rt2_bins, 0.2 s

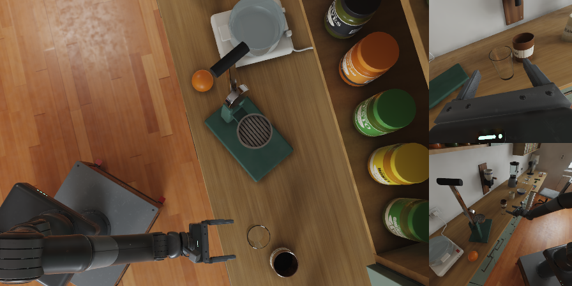R 364 -518 120, 53 -81 -26, -83 -55 0, 94. Camera 482 -384 1383, 9 4 -100, 50 -86 1

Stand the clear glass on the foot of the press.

0 128 128 128 128 128 128 37
